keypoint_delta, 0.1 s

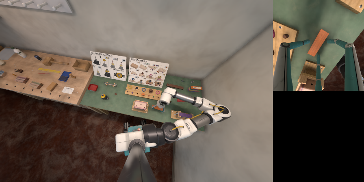R 223 974 238, 0 100 0, -32 0 -95, 70, tips 0 -42 200, 36 21 200, -36 20 199. Base. Head -8 66. Camera 1862, 0 91 41, 100 1 0

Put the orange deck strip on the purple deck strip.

R500508498499501485507500510t500509500i492495500m507496501 B500500500
